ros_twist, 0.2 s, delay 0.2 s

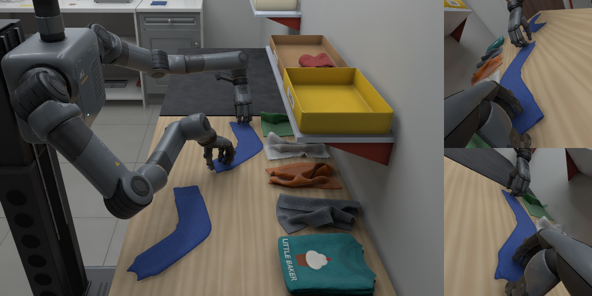R 478 106 26, 3 2 -100, 66 75 3, 35, tips 17 21 123, 26 72 125, 6 73 124, -15 73 121. L 574 447 26, 0 -3 -100, -21 98 -3, 36, tips 17 -21 123, 26 -73 124, 6 -73 124, -15 -73 121. Base. Camera 477 -1061 782, 1 86 -51, 100 -1 0

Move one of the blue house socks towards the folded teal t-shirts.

right_twist: {linear: {x: 0.001, y: 0.001, z: -0.013}, angular: {x: 0.00, y: 0.00, z: 0.00}}
right_gripper: {position: 0.035}
right_thumb: {thumb_x: 0.000, thumb_y: 0.000, thumb_z: 0.000}
right_index: {index_x: 0.000, index_y: 0.000, index_z: 0.000}
right_middle: {middle_x: 0.000, middle_y: 0.000, middle_z: 0.000}
right_ring: {ring_x: 0.000, ring_y: 0.000, ring_z: 0.000}
left_twist: {linear: {x: 0.002, y: 0.002, z: -0.014}, angular: {x: 0.00, y: 0.00, z: 0.00}}
left_gripper: {position: 0.036}
left_thumb: {thumb_x: 0.000, thumb_y: 0.000, thumb_z: 0.000}
left_index: {index_x: 0.000, index_y: 0.000, index_z: 0.000}
left_middle: {middle_x: 0.000, middle_y: 0.000, middle_z: 0.000}
left_ring: {ring_x: 0.000, ring_y: 0.000, ring_z: 0.000}
cmd_vel: {linear: {x: 0.000, y: 0.000}, angular: {z: 0.00}}
